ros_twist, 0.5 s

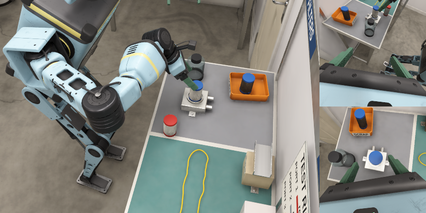R 504 -66 128, 53 21 -82, 46 -88 7, 86. L 374 286 180, 28 -71 -64, -94 -35 -1, 110. Camera 673 -922 1028, -20 60 -77, 95 32 0

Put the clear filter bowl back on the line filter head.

right_twist: {linear: {x: -0.028, y: 0.131, z: 0.085}, angular: {x: -0.36, y: 0.47, z: 0.30}}
right_gripper: {position: 0.096}
left_twist: {linear: {x: 0.000, y: 0.000, z: 0.000}, angular: {x: 0.00, y: 0.00, z: 0.00}}
left_gripper: {position: 0.110}
